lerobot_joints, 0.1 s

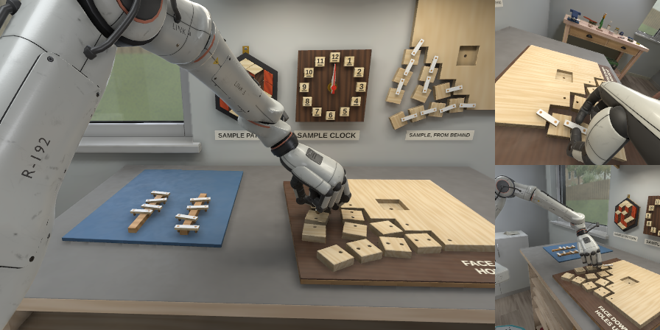R joints 44 31 90 -63 61 102, 464 -566 36, 21 -16 -96, -65 -76 -2, 3, tips 25 49 155, 26 82 157, 9 64 89, -14 61 79, -31 60 72. Torso joints 524. Base. Camera -145 -185 389, 90 -28 -32, -30 -95 -1
{"j1.pos": 44.3, "j2.pos": 30.7, "j3.pos": 89.9, "j4.pos": -62.7, "j5.pos": 61.2, "j6.pos": 102.1, "grip.pos": 2, "thumb_x.pos": 24.6, "thumb_y.pos": 48.8, "thumb_z.pos": 154.9, "index_x.pos": 25.9, "index_y.pos": 82.3, "index_z.pos": 157.0, "middle_x.pos": 9.1, "middle_y.pos": 64.0, "middle_z.pos": 89.0, "ring_x.pos": -14.1, "ring_y.pos": 60.7, "ring_z.pos": 79.5, "little_x.pos": -31.2, "little_y.pos": 59.9, "little_z.pos": 72.4, "t1.pos": 524.4, "forward.pos": 0.0, "left.pos": 0.0, "turn_left.pos": 0.0}

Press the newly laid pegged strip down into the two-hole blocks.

{"j1.pos": 44.4, "j2.pos": 30.7, "j3.pos": 89.9, "j4.pos": -62.7, "j5.pos": 61.2, "j6.pos": 102.1, "grip.pos": 3, "thumb_x.pos": 24.7, "thumb_y.pos": 48.5, "thumb_z.pos": 154.8, "index_x.pos": 24.9, "index_y.pos": 84.8, "index_z.pos": 157.0, "middle_x.pos": 9.1, "middle_y.pos": 61.3, "middle_z.pos": 100.4, "ring_x.pos": -14.1, "ring_y.pos": 57.4, "ring_z.pos": 85.3, "little_x.pos": -30.7, "little_y.pos": 57.2, "little_z.pos": 78.6, "t1.pos": 524.4, "forward.pos": -0.1, "left.pos": 0.0, "turn_left.pos": 0.0}
